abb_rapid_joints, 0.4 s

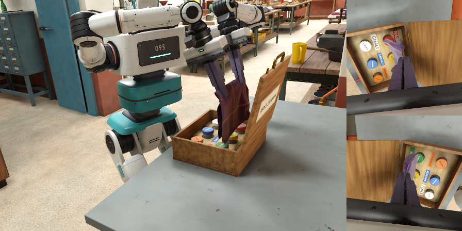R joints 119 25 -101 85 -69 73 -52, 540 -41 245, 24 25 -94, -89 -33 -32, 3. L joints 110 31 -85 104 92 -93 2, 489 98 246, 36 -3 -93, 89 32 33, 3. Torso joints 302. Base. Camera 1154 -669 538, -75 53 -38, 60 80 -6
T_ROB_R: MoveAbsJ [118.6,24.5,-101.4,85.2,-69.0,73.3,-52.3], vmax, fine, tool0;
T_ROB_R: g_MoveTo 2.6;
T_ROB_L: MoveAbsJ [110.5,31.5,-84.6,104.2,91.5,-93.4,1.6], vmax, fine, tool0;
T_ROB_L: g_MoveTo 2.6;
Set_torso [301.6];
Set_base [0.0,0.0,0.0];

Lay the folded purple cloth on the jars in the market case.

T_ROB_R: MoveAbsJ [117.1,27.6,-106.4,96.4,-77.7,62.1,-44.1], vmax, fine, tool0;
T_ROB_R: g_MoveTo 0.0;
T_ROB_L: MoveAbsJ [107.4,34.0,-89.4,114.0,82.5,-88.6,8.3], vmax, fine, tool0;
T_ROB_L: g_MoveTo 0.2;
